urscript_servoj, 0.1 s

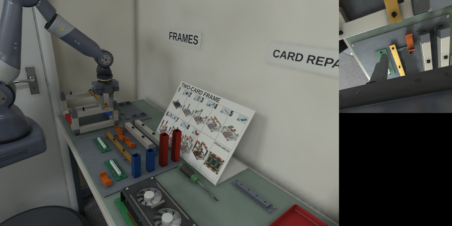R joints 16 28 100 1 52 -95, 438 -106 145, 0 1 -100, 98 -20 0, 31. Torso joints 516. Base. Camera -63 -953 547, 68 61 -41, 68 -73 5
servoj([0.2803, 0.4963, 1.7404, 0.0133, 0.9049, -1.6587])
rq_move(182)
set_torso([0.516])
set_base([0.000, 0.000, 0.0000])

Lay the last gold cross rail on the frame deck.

servoj([0.4007, 0.5553, 1.7531, 0.0084, 0.8344, -1.7793])
set_base([0.000, 0.000, -0.0001])
